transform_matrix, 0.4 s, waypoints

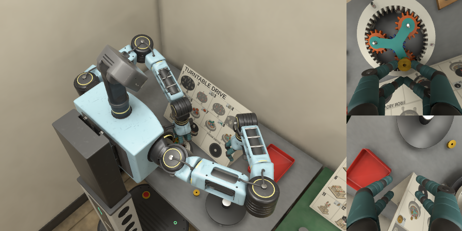R 363 -296 151, 0 0 -100, -71 70 0, 46, tips 19 -31 131, 19 31 131, -19 31 131, -19 -31 131. L 282 -52 109, 0 1 -100, 44 90 1, 20, tips 19 18 130, 19 -18 131, -19 -6 127, -19 5 126. Base. Camera -288 -620 1310, 42 45 -79, 70 -71 -4
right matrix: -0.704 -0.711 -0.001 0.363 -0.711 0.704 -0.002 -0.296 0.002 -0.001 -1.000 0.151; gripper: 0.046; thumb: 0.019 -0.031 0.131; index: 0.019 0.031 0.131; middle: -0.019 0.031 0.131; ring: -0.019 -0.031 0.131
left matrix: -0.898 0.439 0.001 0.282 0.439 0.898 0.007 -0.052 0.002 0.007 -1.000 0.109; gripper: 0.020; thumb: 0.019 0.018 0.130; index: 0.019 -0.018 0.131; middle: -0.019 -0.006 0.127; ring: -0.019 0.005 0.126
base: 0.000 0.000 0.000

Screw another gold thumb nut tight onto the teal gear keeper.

right matrix: -0.704 -0.710 0.005 0.363 -0.710 0.704 -0.001 -0.296 -0.003 -0.004 -1.000 0.151
left matrix: -0.101 0.995 0.005 0.267 0.995 0.101 0.005 -0.062 0.004 0.005 -1.000 0.109; gripper: 0.005; thumb: 0.019 -0.003 0.121; index: 0.019 0.014 0.114; middle: -0.019 0.011 0.116; ring: -0.019 -0.013 0.116
